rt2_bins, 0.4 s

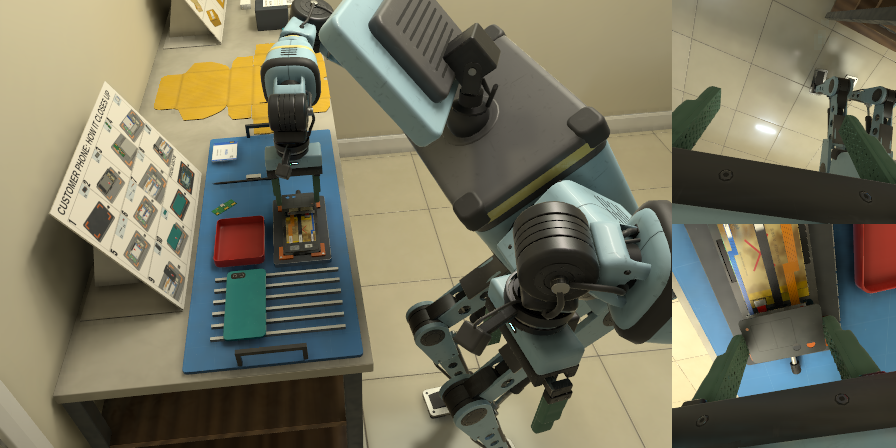R 416 -198 879, 0 0 -100, 98 -18 0, 69. L 279 425 1067, 0 0 -100, 0 -100 0, 110. Base. Camera 557 737 1662, -17 -72 -68, -96 27 -4

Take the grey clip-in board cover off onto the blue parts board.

0 137 173 130 128 128 128 128 128 128 128 128 128 128 0 128 128 128
